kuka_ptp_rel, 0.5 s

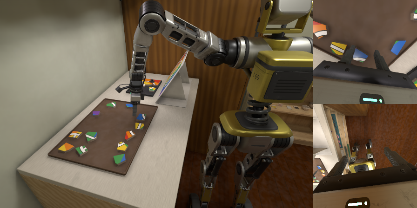R joints 110 34 -66 110 -59 115 -93, 321 -118 1258, 0 0 -100, 0 -100 0, 110. L joints 32 127 -98 113 -84 26 84, 73 583 916, -2 12 -99, 99 17 0, 56. Torso joints 484. Base. Camera -667 423 1441, 84 5 -54, 5 -100 0

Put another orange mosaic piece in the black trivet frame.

R: PTP_REL {A1 -0.02, A2 -0.04, A3 -0.03, A4 -0.10, A5 -0.05, A6 0.02, A7 -0.06}
L: PTP_REL {A1 16.87, A2 9.63, A3 -21.87, A4 -9.30, A5 22.37, A6 3.96, A7 -8.98}
